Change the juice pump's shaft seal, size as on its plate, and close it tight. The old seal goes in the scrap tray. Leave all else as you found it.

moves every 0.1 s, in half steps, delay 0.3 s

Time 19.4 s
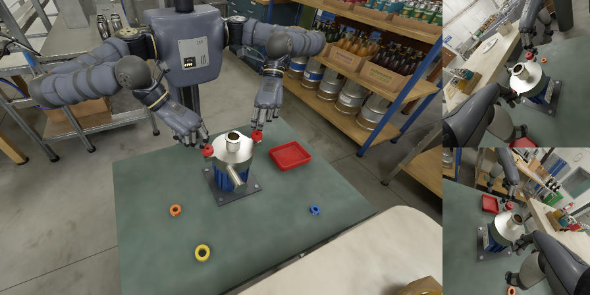C545 R478601352501600500596499473043t515516624i524577626m508570623r490540566l479539559e381576377 L529601378500600499528501596043t515485624i524426625m505429624r490460566l479461559e589570459

R550506500i500510501m500506501 L520506455m500491501
R549504527i501512501m501504501 L541502468
R538500549i502510501 L550500485m499499500
R519498557 L549496498m499503500
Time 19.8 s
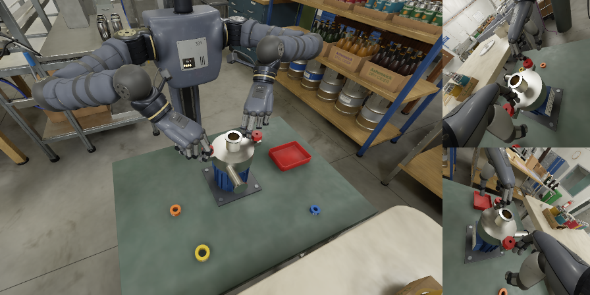C545 R483602343501600500596499471042t515516624i522572624m505575625r490540566l479539559e387576375 L523602369500600500529500596048t515485624i524423625m508421626r490460566l479461559e584570451

R493496548i501498500 L540496517m499504500
R475500538i500496500 L527498533
R460500527i500496500m501494499 L507500546i499509499
R452500511i500497500m500491499 L483498550i500511499e517496525
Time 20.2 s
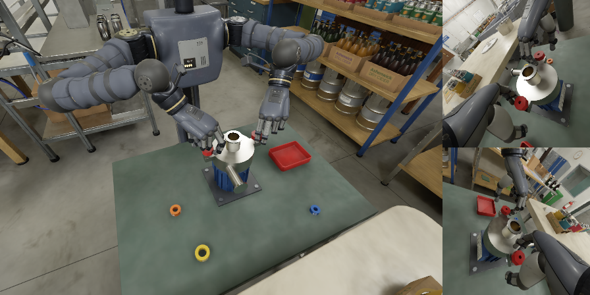C545 R489602352500600500596500471051t515516624i523583626m506581626r490540566l479539559e391576373 L533602366500600500529500596052t515485624i525417626m506419626r490460566l479461559e585571453

R453500483m499489498 L458498542i501509499e508494512
R459500460m498489498 L443500526e497492495
R473504441m497490498 L446504502i501499500
R490510435m497498500 L448506480i500496501
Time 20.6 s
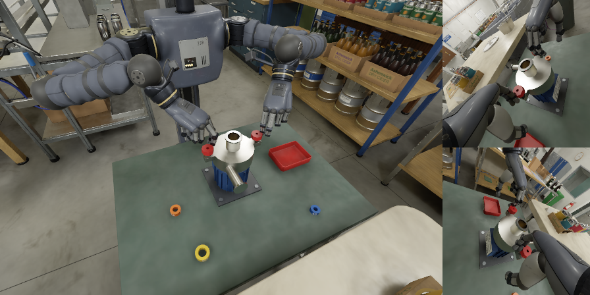C545 R483601357500600500596500473050t515516624i524578626m509583626r490540566l479539559e384576376 L535601375500600500528500596047t515485624i522425625m506421626r490460566l479461559e589571459

R515508447m498501501 L462510461i500496501m502491501
R535506462i500505500m499504501 L487510451m502488502
R549504487i501507500m500505501e539490483 L517508453m501488502
R551504512i501508501e534492487 L537504466m500492501
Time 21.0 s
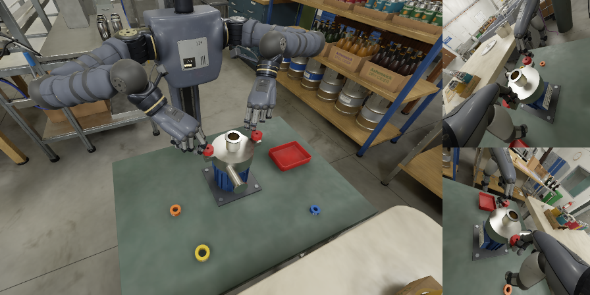C545 R478601347501600500596499472042t515516624i523573625m506572624r490540566l479539559e382576377 L524600375500600499529501596042t515485624i524424625m506431623r490460566l479461559e587570456

R543498536i502506501 L550500481
R525498548 L550496495m499502500
R503498548i501498500m500501500 L542496513m499505500
R491500544i500497500 L532498529i499506499
